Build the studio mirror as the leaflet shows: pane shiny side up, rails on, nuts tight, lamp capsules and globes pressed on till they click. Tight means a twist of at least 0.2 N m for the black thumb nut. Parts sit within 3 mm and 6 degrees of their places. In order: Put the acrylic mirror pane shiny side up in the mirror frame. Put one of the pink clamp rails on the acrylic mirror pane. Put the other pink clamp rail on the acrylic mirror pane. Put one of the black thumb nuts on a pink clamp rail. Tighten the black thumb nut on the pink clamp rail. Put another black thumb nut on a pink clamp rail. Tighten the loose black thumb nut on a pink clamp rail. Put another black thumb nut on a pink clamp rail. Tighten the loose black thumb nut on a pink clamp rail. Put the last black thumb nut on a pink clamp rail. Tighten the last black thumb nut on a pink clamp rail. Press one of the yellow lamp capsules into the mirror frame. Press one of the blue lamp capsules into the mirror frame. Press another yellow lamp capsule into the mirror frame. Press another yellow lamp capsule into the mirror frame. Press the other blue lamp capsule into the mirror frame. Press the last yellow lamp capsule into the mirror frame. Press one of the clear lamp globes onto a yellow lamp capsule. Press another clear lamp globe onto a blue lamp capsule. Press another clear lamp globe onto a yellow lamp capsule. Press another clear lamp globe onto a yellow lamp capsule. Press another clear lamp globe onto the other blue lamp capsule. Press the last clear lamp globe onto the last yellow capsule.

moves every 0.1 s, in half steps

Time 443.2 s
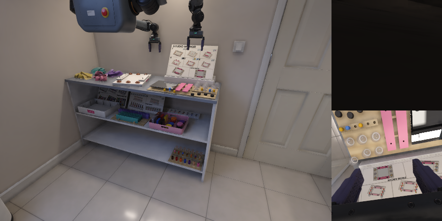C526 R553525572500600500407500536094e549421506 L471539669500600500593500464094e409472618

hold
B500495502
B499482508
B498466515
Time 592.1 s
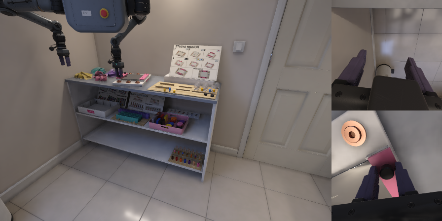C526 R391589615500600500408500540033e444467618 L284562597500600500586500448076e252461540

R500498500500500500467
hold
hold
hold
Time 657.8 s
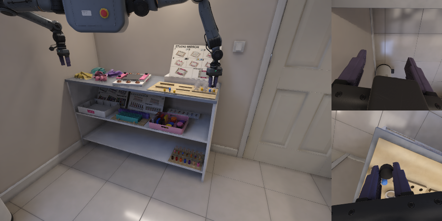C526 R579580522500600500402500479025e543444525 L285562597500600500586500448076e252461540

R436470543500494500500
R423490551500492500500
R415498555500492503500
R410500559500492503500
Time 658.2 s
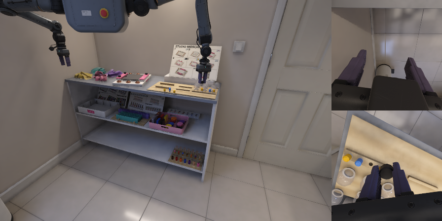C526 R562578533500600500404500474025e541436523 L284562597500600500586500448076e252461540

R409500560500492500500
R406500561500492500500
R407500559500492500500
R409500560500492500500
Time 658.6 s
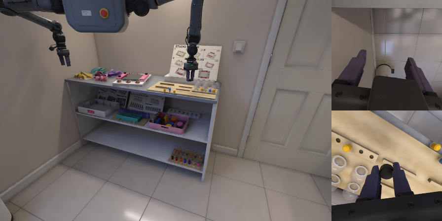C526 R541578547500600500405500468025e541435524 L284562597500600500586500448076e252461540

R407500562500492500500
R409500560499492502500
R409500560500490503500
R409500560500490500500
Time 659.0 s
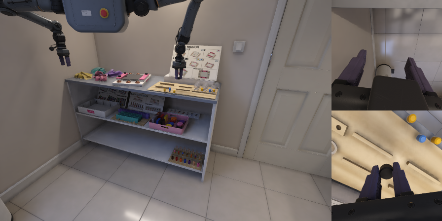C526 R521578560500600500408500461025e543441528 L284562597500600500586500448076e252461540

R409500560500492500500
R407500562500492500500
R409500560500492500500
R407500559500492500500
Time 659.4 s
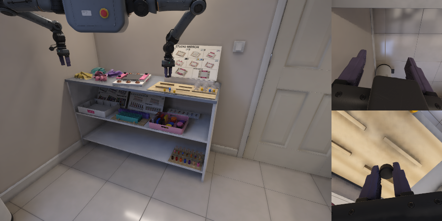C526 R503577571500600500410500456025e545456537 L285562597500600500586500448076e252461540

R409500560500492500500
R407500562500490500500
R407500562500490500500e471592587
R407500559500492500500e460584594
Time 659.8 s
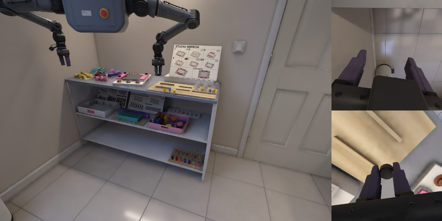C526 R480577586499600500414500449025e541476552 L284562597500600500586500448076e252461540

R409500560500492500500e448576598
R409500560498492499500e439562604
R409500560500492500500e431534613
R410500559500492500500e428512613
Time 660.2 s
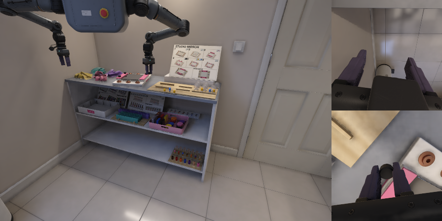C526 R461577598500600500417500445025e528488575 L284562597500600500586500448076e252461540

R423498551500492500500e432498597
R436498543500494500500e440488578
R455500529500496500500e458486553
R473500518e473490532
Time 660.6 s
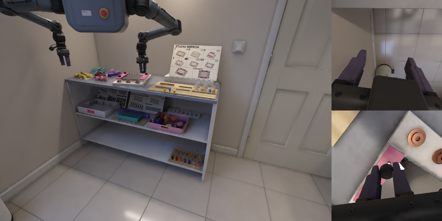C526 R447577607500600500419500441025e515487593 L284562598500600500586500448076e252461540

R488500506
hold
R500500500
hold
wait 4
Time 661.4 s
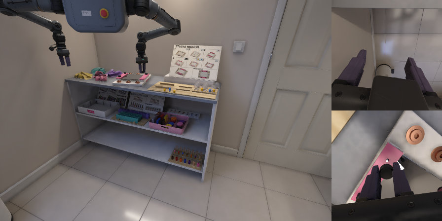C526 R446577608500600500419500441025e514486594 L284562597500600500586500448076e252461540

R500522500e495500504
R500542497e490500508
R498542499e492506504
R500532500500502500500
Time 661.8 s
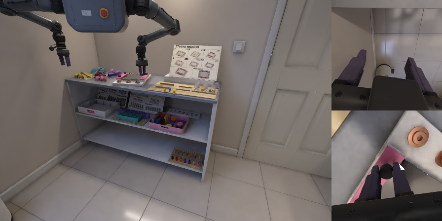C526 R445584608500600500419500441025e512487595 L284562597500600500586500448076e252461540

R500522500500516500500
R500512500502530501500
R500508500500536500500
R500506500500538500500
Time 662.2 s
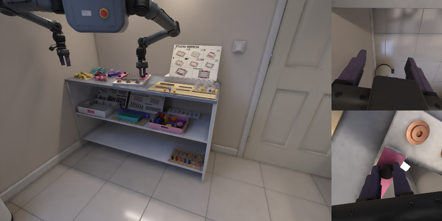C526 R445587608500600500410500457025e512490594 L285562597500600500586500448076e252461540

R500506500500538500500
R501504498500536500500
R501502498500522500500
hold
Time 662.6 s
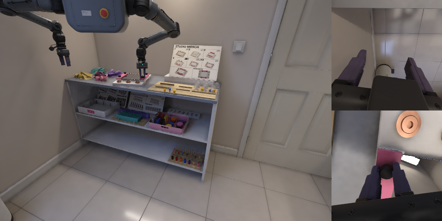C526 R445588608500600500402500480025e512491593 L284562598500600500586500448076e252461540

hold
R501502498500500500510
R501502498500500500508
hold
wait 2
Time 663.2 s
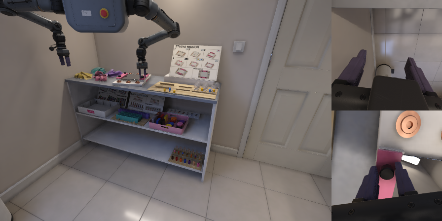C526 R446589608500600500402500481033e512491593 L284562597500600500586500448076e252461540

hold
R499498502500492500500
R499498502500456500500e496488509
R500498500500418500500
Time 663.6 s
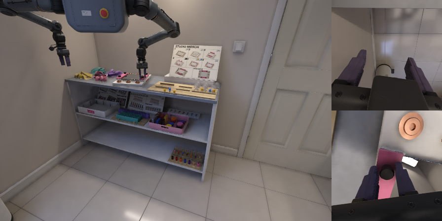C526 R445588608500600500406500467033e512490594 L284562597500600500586500448076e252461540

R500498500500400500500
R500500500500396500500
R500500500500396500500e494480515
R500500500500396500500
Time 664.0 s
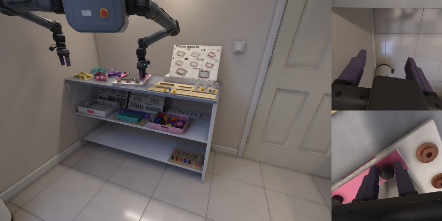C526 R445588608500600500456500410033e511487596 L284562597500600500586500448076e252461540

R499498502500396500500
R500500500500398500500
R500500500500398500500e494482513
R501500498500396500500
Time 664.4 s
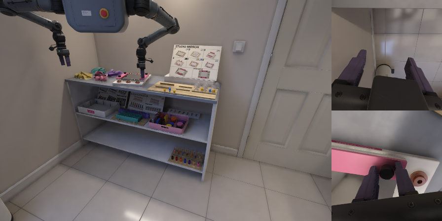C526 R445588608500600500532500405033e510483599 L284562597500600500586500448076e252461540

R500500500500396500500
R500500500500398500500e491482513
R500500500500398500500
R502500501500396500500
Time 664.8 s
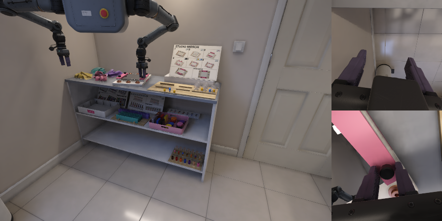C526 R445588608500600500590500456033e508479602 L284562597500600500586500448076e252461540

R500500500500396500500e488480514
R500500500500398500500
R500498500500398500500
R501500498500396500500
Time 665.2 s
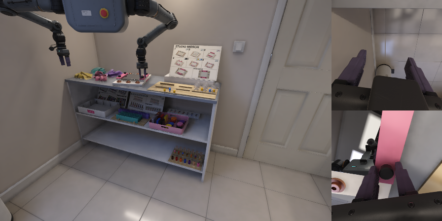C526 R446588608500600500594500533033e506475604 L284562597500600500586500448076e252461540

R499500502500396500500
R499500502500396500500e495496504
R500500500500398500500
R501500498498398499500e504504498
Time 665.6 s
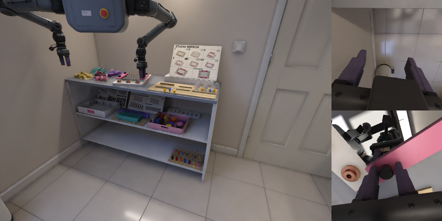C526 R446588608500600500543500590033e504473606 L284562597500600500586500448076e252461540

R500498500499396502500
R501500498499398502500e505500496
R500500500500398500500
R497502500500404500500
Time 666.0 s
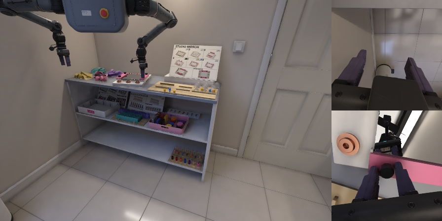C526 R446588608500600500466500594033e505473606 L285562597500600500586500448076e252461540

R499500502500440500500
hold
hold
R500500500500500500467
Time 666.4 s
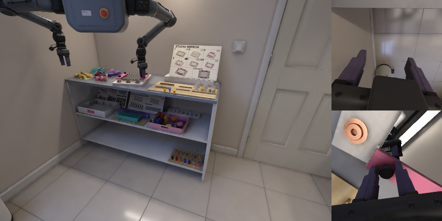C526 R445588608500600500443500582033e504472607 L284562597500600500586500448076e252461540

hold
hold
hold
hold
hold
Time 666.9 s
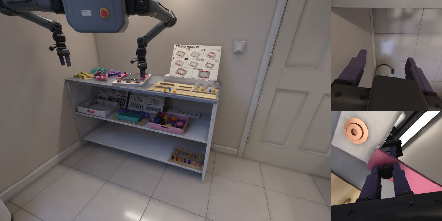C526 R445588608500600500443500582025e504472607 L284562597500600500586500448076e252461540

R500500500500508500500
R500502500500544500500
R500502500500582500500
R500502500500600500500
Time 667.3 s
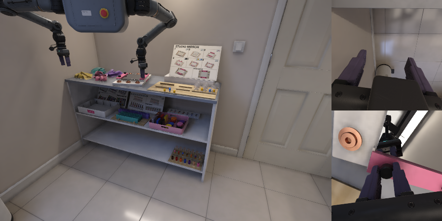C526 R446588608500600500471500596025e505474605 L284562597500600500586500448076e252461540

R500504500500604500500
R500504500500604500500
R499504502500602500500
R499504502500602500500
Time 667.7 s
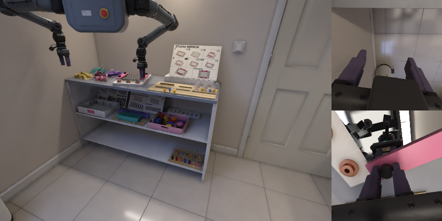C526 R446588608500600500547500588025e508479602 L285562597500600500586500448076e252461540

R499504502500604500500
R499504502500604500500e504518491
R500504503500604500500
R500504503500604500500
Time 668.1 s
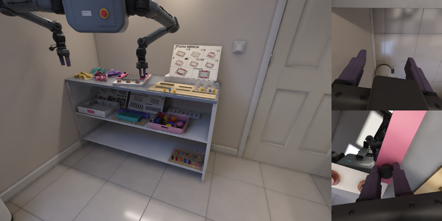C526 R445588608500600500595500530025e510483599 L284562597500600500586500448076e252462540

R500504503501604498500
R500504503501604498500
R500504503500604500500e505514489
R500504503500604500500
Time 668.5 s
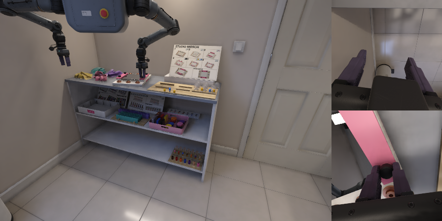C526 R445588608500600500589500454025e511487597 L284562597500600500586500448076e252461540

R502504501501604498500
R503504502501604498500
R503504502500604500500e501512491
R503504502500604500500
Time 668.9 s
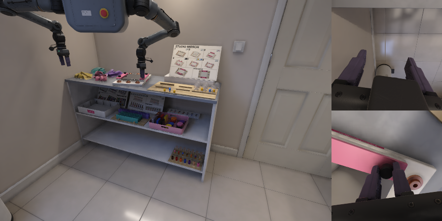C526 R445588608500600500530500405025e512490594 L284562597500600500586500448076e252461540

R502504501500604500500
R502502501500604500500
R503502500500604500500
R503502500500604500500e500512493
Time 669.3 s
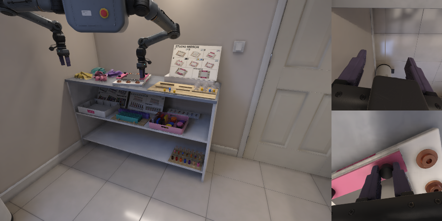C526 R445588608500600500463500407025e512493592 L284562597500600500586500448076e252461540

R503502500498604499500
R503502500500602500500
R501502498500602500500
R501502498500602500500
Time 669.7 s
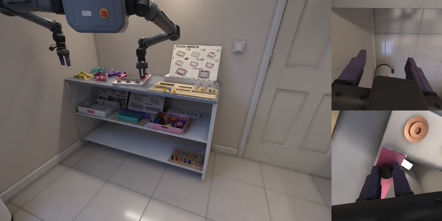C526 R445588608500600500405500470025e513496590 L284562598500600500586500448076e252462540

R501500498500596500500e500508493
R501500498500560500500
hold
hold
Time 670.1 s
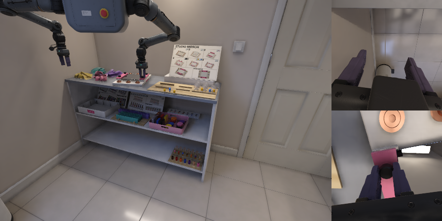C526 R445588608500600500401500515025e513498589 L284562598500600500586500448076e252461540

R501500498500500500500
R501500498500500500510
R501500498500500500508
hold
hold
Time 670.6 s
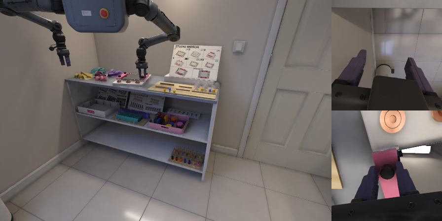C526 R446588608500600500401500515035e513498589 L285562597500600500586500448076e252461540

R499500502500492500500
R499500502500456500500
R500500500500418500500
R500500500500402500500
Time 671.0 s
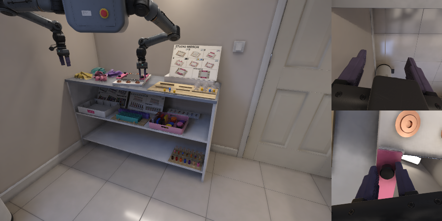C526 R446588608500600500404500473033e513497589 L284562597500600500586500448076e252461540

R500500500500398500500e498482513
R498500499500398500500
R499498502500398500500
R500500500498398499500
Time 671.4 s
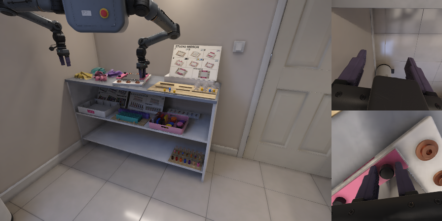C526 R445588608500600500450500413033e512493592 L284562597500600500586500448076e252461540

R500500500500398500500
R500500500500398500500
R503500500500398500500e498480513
R500500500500398500500
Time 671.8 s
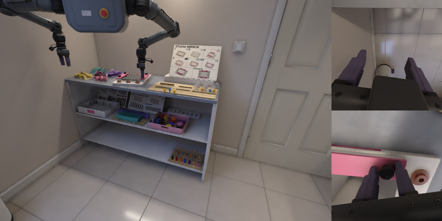C526 R446588608500600500526500403033e512490594 L284562597500600500586500448076e252461540

R500498500500398500500
R498500499500396500500
R500500500500398500500
R500500500500398500500e495480514
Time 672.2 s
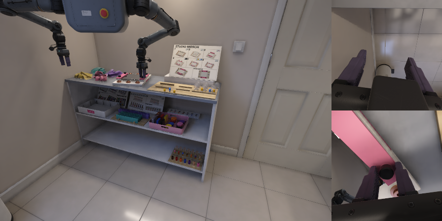C526 R445588608500600500586500449033e511488596 L284562597500600500586500448076e252461540

R500500500500398500500
R500500500500396500500
R500500500500398500500
R502500501500398500500
